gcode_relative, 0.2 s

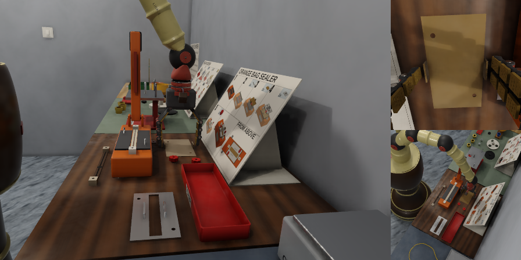R 644 -152 18, -1 0 -100, -93 36 1, 111. Base. Camera 242 -908 312, 50 82 -28, 86 -51 5

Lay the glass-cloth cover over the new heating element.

G91 G1 X-0.1 Y-0.1 Z-2.0
